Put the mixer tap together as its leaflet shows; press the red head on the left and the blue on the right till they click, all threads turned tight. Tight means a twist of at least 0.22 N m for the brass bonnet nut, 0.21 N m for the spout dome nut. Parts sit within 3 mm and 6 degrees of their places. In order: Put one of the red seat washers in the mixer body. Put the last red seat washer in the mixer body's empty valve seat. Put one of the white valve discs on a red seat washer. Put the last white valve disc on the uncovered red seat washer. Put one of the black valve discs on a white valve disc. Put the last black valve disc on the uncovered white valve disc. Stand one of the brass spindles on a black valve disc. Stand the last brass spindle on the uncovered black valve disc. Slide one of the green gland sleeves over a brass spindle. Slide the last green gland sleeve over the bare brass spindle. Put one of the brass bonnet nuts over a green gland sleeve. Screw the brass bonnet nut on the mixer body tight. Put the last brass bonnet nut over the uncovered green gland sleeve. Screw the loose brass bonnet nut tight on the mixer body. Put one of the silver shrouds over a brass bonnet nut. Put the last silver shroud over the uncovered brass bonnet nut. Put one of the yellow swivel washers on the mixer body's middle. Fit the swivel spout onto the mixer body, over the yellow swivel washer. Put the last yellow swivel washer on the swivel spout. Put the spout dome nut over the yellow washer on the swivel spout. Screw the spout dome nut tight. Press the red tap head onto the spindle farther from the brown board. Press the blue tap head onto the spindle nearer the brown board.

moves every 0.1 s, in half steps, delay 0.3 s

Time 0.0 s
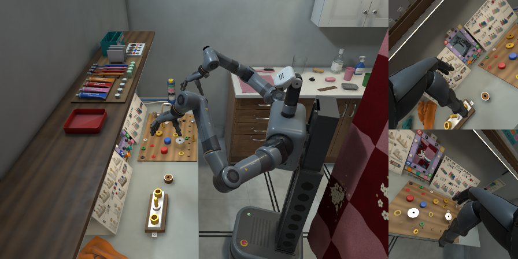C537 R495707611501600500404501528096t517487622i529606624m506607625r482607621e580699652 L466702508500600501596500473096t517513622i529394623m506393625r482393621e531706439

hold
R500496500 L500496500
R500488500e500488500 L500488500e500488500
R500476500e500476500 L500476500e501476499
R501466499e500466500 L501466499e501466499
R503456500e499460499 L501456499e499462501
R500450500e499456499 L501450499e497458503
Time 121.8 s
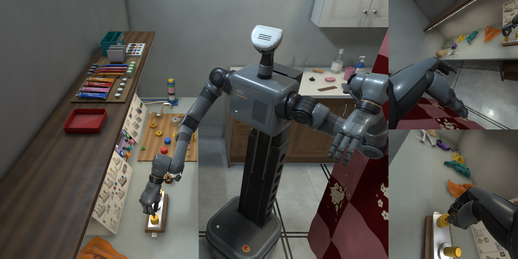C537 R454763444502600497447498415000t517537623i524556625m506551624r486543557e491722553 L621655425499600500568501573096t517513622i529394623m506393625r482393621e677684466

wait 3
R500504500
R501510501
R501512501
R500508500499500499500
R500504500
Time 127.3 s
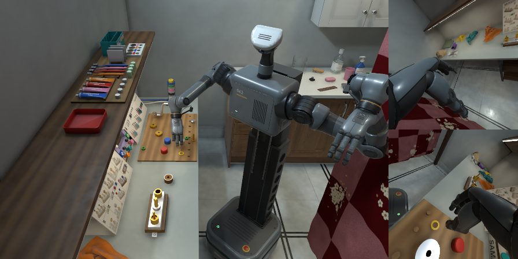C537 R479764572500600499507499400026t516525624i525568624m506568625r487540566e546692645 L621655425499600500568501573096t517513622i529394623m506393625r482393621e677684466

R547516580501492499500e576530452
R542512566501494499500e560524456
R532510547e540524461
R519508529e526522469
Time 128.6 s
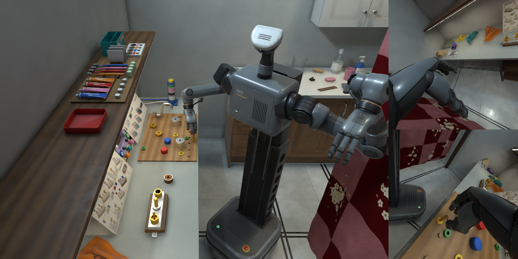C537 R495768602500600500516500401026t516525624i525568624m506568625r487540566e573701629 L621655425499600500568501573096t517513622i529394623m506393625r482393621e677684466

R504522499
R504528499t500503500i500499500m500497500
R503526500t500505500i500496500m500495500
R501522499t500505500m500495500
R500516500t500504500i500496500m500496500
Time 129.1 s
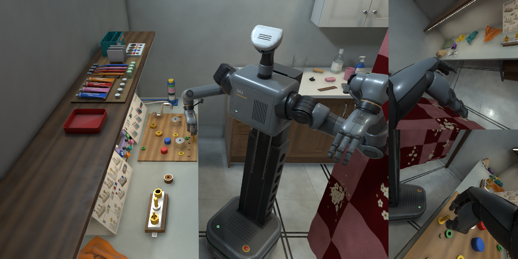C537 R496771601500600500516500401026t516525624i525568624m506568625r487540566e573702629 L621655425499600500568501573096t517513622i529394623m506393625r482393621e677684466

R500512500t500501499i500501500m500499499
Rt501505499i500498500m500497499r500500499
Rt501500500i500501500m500499500r500500501
Rt500503500i500498500m500498500r500500499
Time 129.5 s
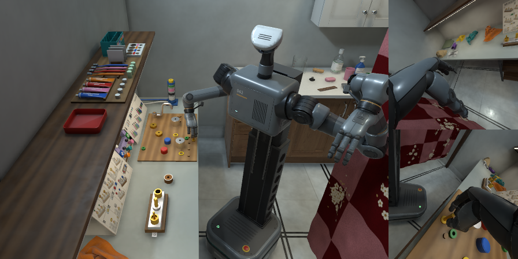C537 R496776601500600500516500401016t517530624i525564624m506563625r487540566e573703628 L621655425499600500568501573096t517513622i529394623m506393625r482393621e677684466

Rt500499501m500499501r500500501
Rt499503500i500496500m500496500
Rt500503500i500496500m500496500
Rt500505500i500496500m500495500
Ri500496500m500495500
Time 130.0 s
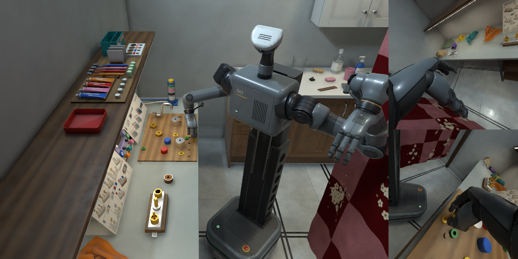C537 R497777601500600500516500401012t517533623i525563624m506560624r487540566e573704628 L621655425499600500568501573096t517513622i529394623m506393625r482393621e677684466

Rt500504500i500496500m500495500
Rt500500499i500499500m500498500
Rt500504498i500499499m500499499r500500499
Rt501508497i500497498m500498498r500500497
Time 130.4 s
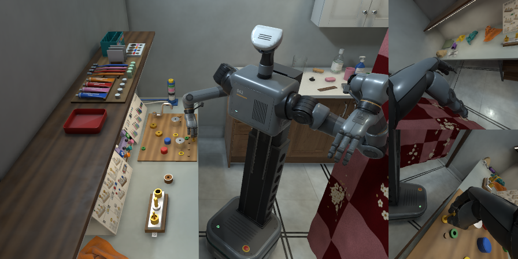C537 R497777601500600500516500401003t517537624i524558625m506554625r487540567e573704628 L621655425499600500568501573096t517513622i529394623m506393625r482393621e677684466

Rt501511497i500496498m500497498
Ri500495499r500500497
Rt501508498r500500497
Ri499493498r500500497
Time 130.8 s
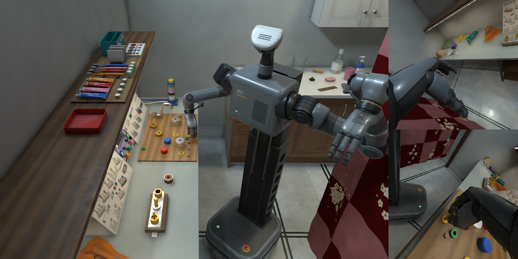C537 R497777601500600500516500401000t517538623i525558624m506552624r487540565e573704628 L621655425499600500568501573096t517513622i529394623m506393625r482393621e677684466

Ri499492497r500500497
Rr500500497
R500490500
R499478499t502505499i500495499m500500501r500501498
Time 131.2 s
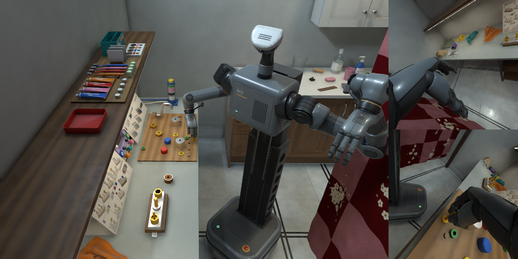C537 R497777601500600500516500401000t517540623i525559625m506551623r487540561e573704628 L621655425499600500568501573096t517513622i529394623m506393625r482393621e677684466

R492462494r500501498
R480446486
R464438471500502500500t501506498i499493498r500501499e477510508
R448438458500504500500t501507497i499493497m500499499e465540492
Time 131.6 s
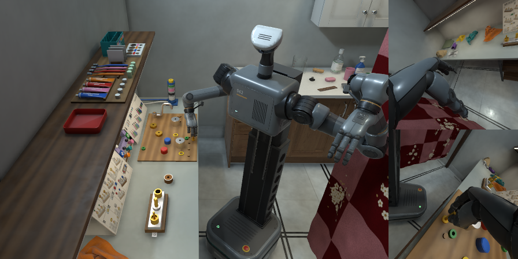C537 R496774601501600500516500401000t517539623i525558625m506551624r487541558e573702629 L621655425499600500568501573096t517513622i529394623m506393625r482393621e677684466

R439442445500506500500t501508497i499492497r500501499e448550492
R433446437500506500500e432542502
R430452431500508500500t502509497m500499499e421536505
R430458426500510500500
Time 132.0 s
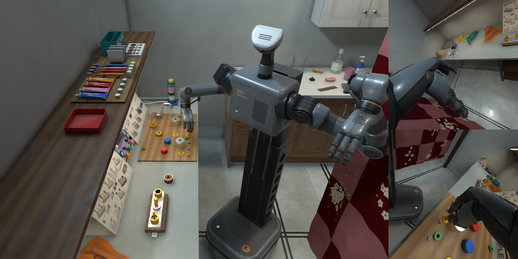C537 R488760594500600500514500401000t517539623i524558625m506551624r487542557e565708629 L621655426499600500568501573096t517513622i529394623m506393625r482393621e677684466

R433464420500510500500
R435468418499512501500
R439472414499514501500
R443474410499516501500
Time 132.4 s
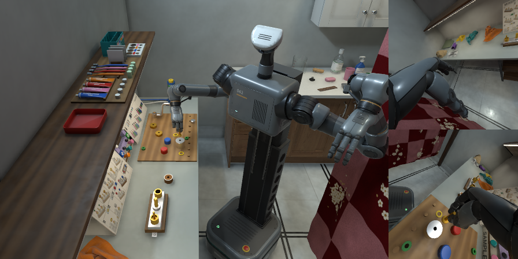C537 R474752580501600500509500400000t517540623i524558625m506551623r486542556e552714629 L621655425499600500568501573096t517513622i529394623m506393625r482393621e677684466

R449478405499518501500
R455484402499520501500e427526459
R465490398500522500500e438526454
R475496394499524501500e447524451
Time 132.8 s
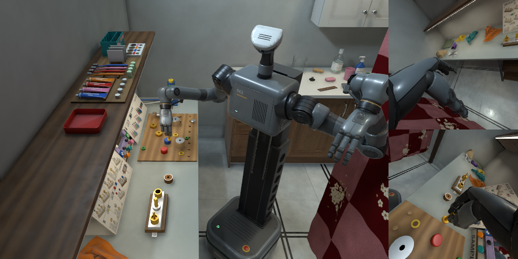C537 R461745562501600500499500400000t517540623i524558625m506551623r486542556e533720626 L621655425499600500568501573096t517513622i529394623m506393625r482393621e677684466

R487502392499526501500e460524450
R500508391499528501500e470526443
R509516391499530501500e480528439
R514522391499532501500i499492497m500500501e488528433
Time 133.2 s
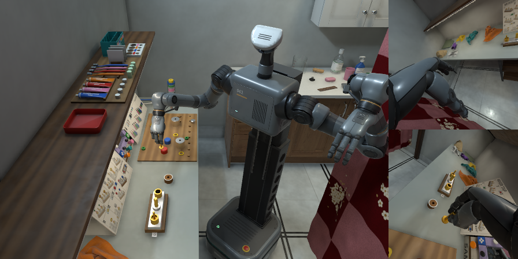C537 R453743539501600500483501402000t517540623i524558625m506551623r486542556e518725617 L620655425499600500568501573096t517513622i529394623m506393625r482393621e677684466

R516526393499530501500e494528428
R514532394499530501500
R510536395500530500500
R504536398500526500500
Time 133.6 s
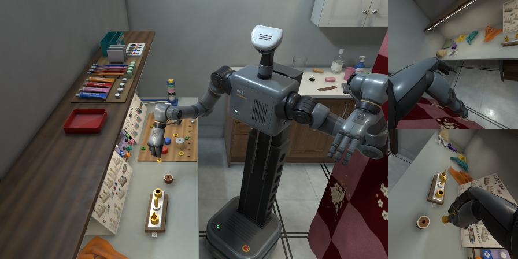C537 R454747513500600500459501409000t517540623i524558625m506551624r486542556e512732599 L621655425499600500568501573096t517513622i529394623m506393625r482393621e677684466

R497534411499522501500
R492530429499518501500
R492524452500512500500
R496516470500506500500
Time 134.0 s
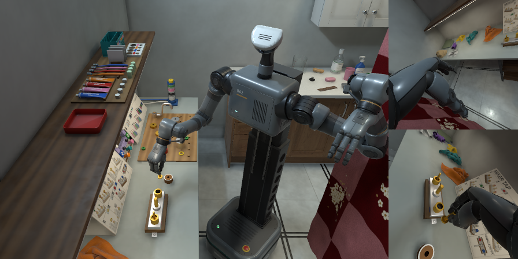C537 R456754491500600501441501419000t517540623i524558625m506551624r486542556e510736582 L621655425499600500568501573096t517513622i529394623m506393625r482393621e677684466

R499508487t503507498
Rt502505499i499493498m500501500
hold
hold
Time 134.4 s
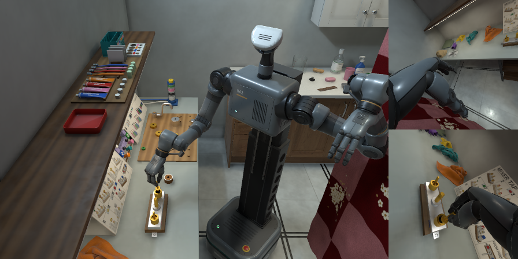C537 R454758482500600501435501424000t517540623i524558625m506551624r486542556e510736575 L621655425499600500568501573096t517513622i529394623m506393625r482393621e677684466

R500500500t502506498
hold
hold
R503502503496500501500
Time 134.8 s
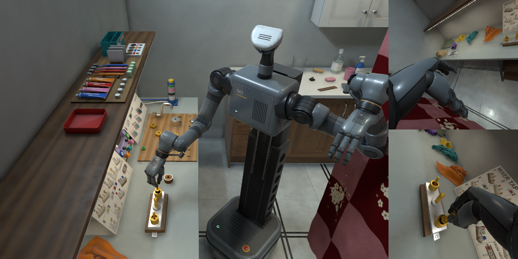C537 R454758482500600501435500424000t517539623i524558625m506551624r486542556e510736576 L621655425499600500568501573096t517513622i529394623m506393625r482393621e677684466

R506506503491500503500
R506508503
R503510503
R499508501
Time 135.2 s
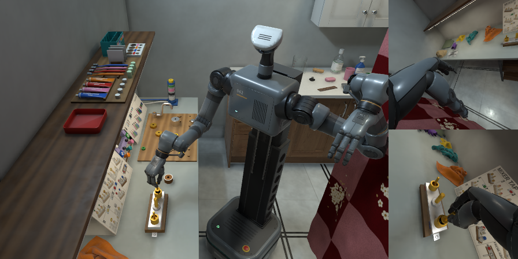C537 R454759482499600498435498424000t517539623i524558625m506551624r486542556e512736577 L621655425499600500568501573096t517513622i529394623m506393625r482393621e677684466

R496508499
R496506499
R497506500
R499508501
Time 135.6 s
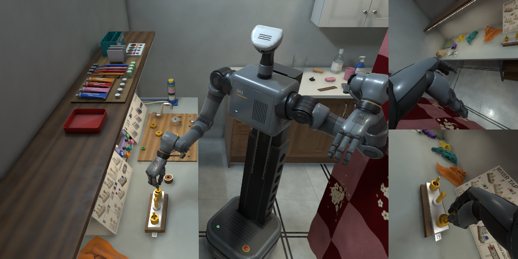C537 R455761482499600497435497424000t517539623i524558625m506551624r486542556e512736578 L621655425499600500568501573096t517513622i529394623m506393625r482393621e677684466

R500510500
R500506500
R500502500
hold
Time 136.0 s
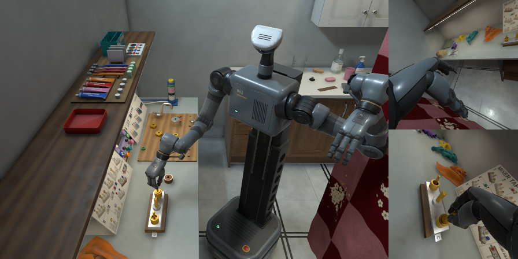C537 R454762482499600497435497424000t517539623i524558625m506551624r486542556e512736578 L621655425499600500568501573096t517513622i529394623m506393625r482393621e677684466

hold
hold
hold
hold
R500506500
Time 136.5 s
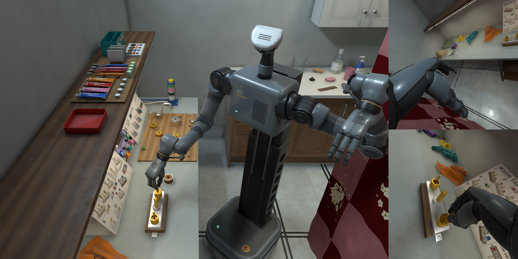C537 R454763482499600497435497424000t517539623i524558625m506551624r486542556e512736578 L621655425499600500568501573096t517513622i529394623m506393625r482393621e677684466

R500510500
R500510500
R500508500
R500506500
hold
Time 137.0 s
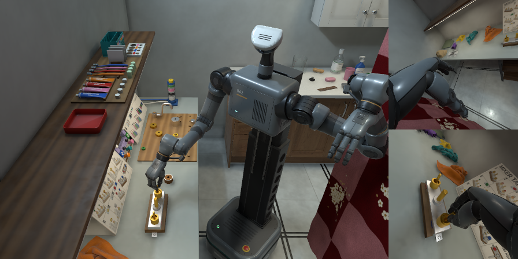C537 R454764482499600497435497424000t517539623i524558625m506551624r486542556e513736578 L621655425499600500568501573096t517513622i529394623m506393625r482393621e677684466

hold
hold
Rt501505499i500495499
R500502500t500502499i500499499
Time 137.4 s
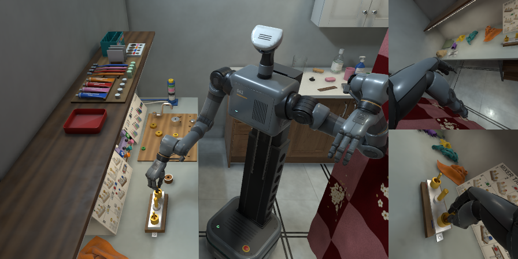C537 R454765482499600497435497424000t517539623i524557625m506551624r486542556e513737578 L621655425499600500568501573096t517513622i529394623m506393625r482393621e677684466

Rt500499500i500501500
Rt500499500i500501500m500502500
Rt500498500i500502500m500503500
Rt500498500i500502500m500503500
Rt500494500i501506500m500508500r500499502
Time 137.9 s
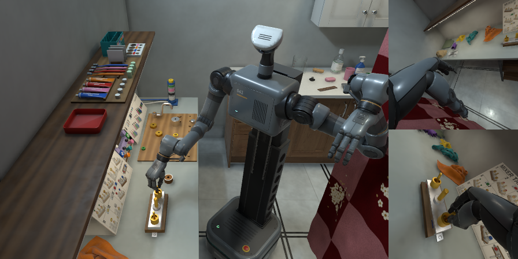C537 R454765482499600497435497424001t517537623i525559625m506552624r486542556e513737578 L621655425499600500568501573096t517513622i529394623m506393625r482393621e677684466

Rt500489500i501510500m500514501r500499505
Ri501507500r500499505
Rt500494500r500499506
Rr500499505
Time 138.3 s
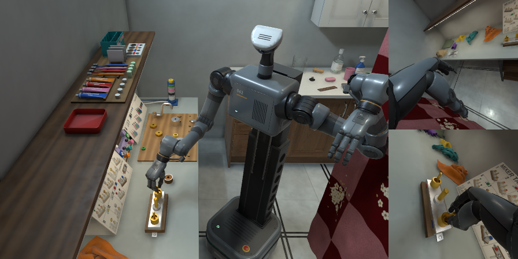C537 R454765482499600497435497424014t517531623i525565625m506560624r487542558e513737578 L621655425499600500568501573096t517513622i529394623m506393625r482393621e677684466

Rr500499504
Rr500500503
hold
hold
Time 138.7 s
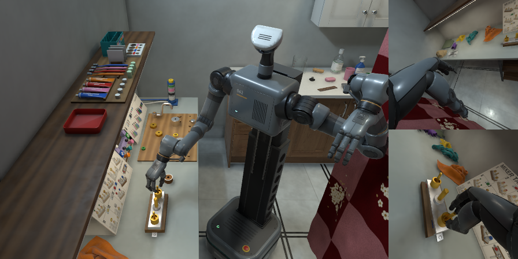C537 R454765482499600497435497424026t517526623i525568625m506568625r487540565e513737578 L621655425499600500568501573096t517513622i529394623m506393625r482393621e677684466

R500484500t500496500i500504500m500505500
R499468504
R494454523500494500500t500496500
R488448545500488500500
R483458575500480500500
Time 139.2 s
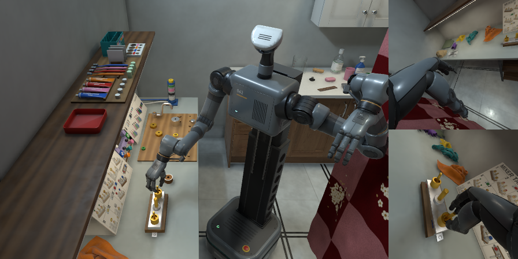C537 R454763482499600497435497424030t517524623i526570625m506570625r487541567e512736578 L621655425499600500568501573096t517513622i529394623m506393625r482393621e677684466

R482476599501474501500
R486488609503472500500
R491494609501474499500
R500498609501474499500
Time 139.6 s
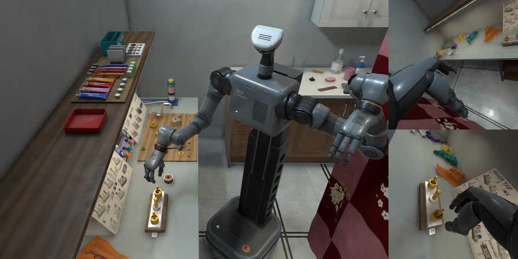C537 R452755491499600497442497419035t516521623i526572625m506573625r487541567e510735585 L621655425499600500568500573096t517513622i529394623m506393625r482393621e677684466

R508502609501474499500
R514504609501474499500
R518506608503476500500e547468571
R524508605503478500500
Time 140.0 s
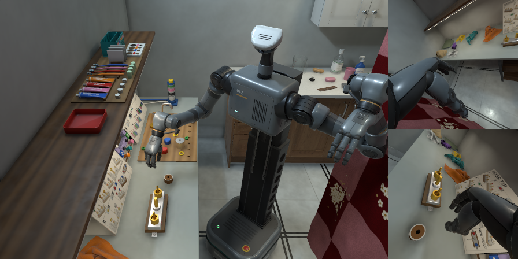C537 R450753518499600497462497408035t516521623i526572625m506573625r487541567e514728610 L620655425499600500568501573096t517513622i529394623m506393625r482393621e677684466

R528512604501478499500
R533514602501478499500
R535514602501478499500
R540516601501480499500
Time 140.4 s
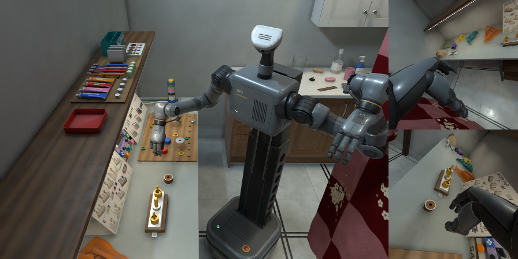C537 R454754538499600498477498403035t516521623i526572625m506573625r487541567e522722621 L621655426499600500568501573096t517513622i529394623m506393625r482393621e677684466

R542518601501482499500
R545522598501482499500e563468522
R547522597503482500500e561470516
R548524595503482500500
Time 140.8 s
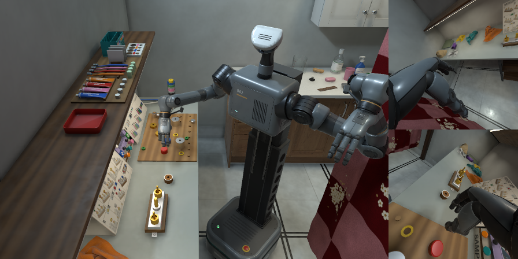C537 R462757563500600498494498400035t516521623i526572625m506573625r487541567e539712634 L621655425499600500568501573096t517513622i529394623m506393625r482393621e677684466

R548528593501482499500
R550534591501482499500e551484495
R548538587501484499500e553514471
R544544574501486499500e543524467
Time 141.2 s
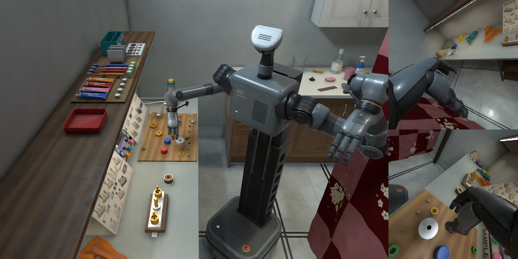C537 R473762584499600499508499400035t516521623i526572625m506573625r487541567e552705637 L621655425499600500568501573096t517513622i529394623m506393625r482393621e677684466

R536546557501488499500e526514481
R522542537
R510536519
R503520506
